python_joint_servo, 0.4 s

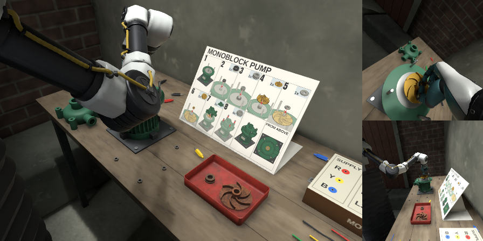R joints 20 38 90 62 -83 -42, 493 -379 202, 0 -1 -100, 71 71 -1, 4, tips 18 34 107, 18 60 108, 6 44 74, -10 40 66, -21 39 60. Torso joints 443. Base. Camera -315 -439 592, 82 -9 -57, -12 -99 -1
arm.servo_j([0.354, 0.659, 1.576, 1.090, -1.453, -0.730])
arm.gripper.move(0.004)
arm.move_thumb(0.018, 0.034, 0.107)
arm.move_index(0.018, 0.060, 0.108)
arm.move_middle(0.006, 0.044, 0.074)
arm.move_ring(-0.010, 0.040, 0.066)
arm.move_little(-0.021, 0.039, 0.060)
torso.move(0.443)
base.move(0.000, 0.000, 0.000)

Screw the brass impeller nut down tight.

arm.servo_j([0.414, 0.650, 1.498, 1.153, -1.534, -0.899])
arm.gripper.move(0.000)
arm.move_thumb(0.019, 0.040, 0.103)
arm.move_index(0.020, 0.052, 0.104)
arm.move_middle(0.006, 0.044, 0.071)
arm.move_ring(-0.010, 0.040, 0.063)
arm.move_little(-0.021, 0.039, 0.058)
